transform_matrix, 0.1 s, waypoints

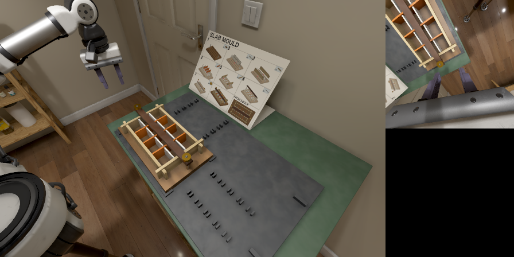R 534 367 244, 1 0 -100, -96 28 -1, 44. Base. Camera 412 -240 596, 40 53 -74, 77 -64 -4
matrix: -0.281 -0.960 0.007 0.534 -0.960 0.281 0.001 0.367 -0.003 -0.006 -1.000 0.244; gripper: 0.044
base: 0.000 0.000 0.000

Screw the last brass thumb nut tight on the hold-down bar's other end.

done
